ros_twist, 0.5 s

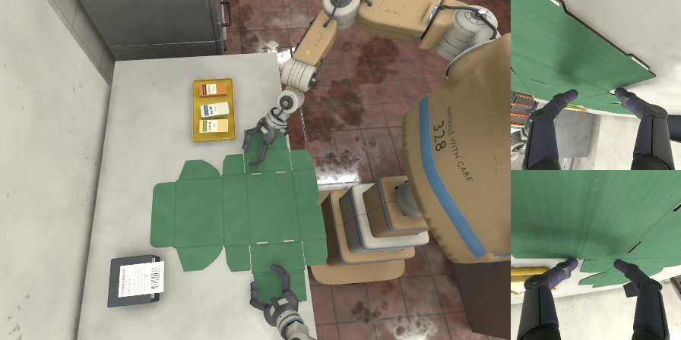R 539 -183 22, 53 31 -79, -25 95 20, 55, tips 0 -36 145, 0 36 147. L 521 202 22, 27 -66 -70, 82 54 -19, 56, tips 0 37 146, 0 -36 147. Base. Camera 554 218 867, -4 -38 -93, -100 8 1

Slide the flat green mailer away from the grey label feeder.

right_twist: {linear: {x: -0.066, y: -0.015, z: -0.001}, angular: {x: -0.01, y: -0.01, z: 0.72}}
right_gripper: {position: 0.058}
right_thumb: {thumb_x: 0.000, thumb_y: -0.002, thumb_z: 0.001}
right_index: {index_x: 0.000, index_y: 0.000, index_z: 0.000}
left_twist: {linear: {x: -0.045, y: 0.000, z: 0.000}, angular: {x: 0.00, y: 0.01, z: -0.06}}
left_gripper: {position: 0.056}
left_thumb: {thumb_x: 0.000, thumb_y: 0.000, thumb_z: 0.000}
left_index: {index_x: 0.000, index_y: 0.000, index_z: 0.000}
cmd_vel: {linear: {x: 0.000, y: 0.000}, angular: {z: 0.000}}
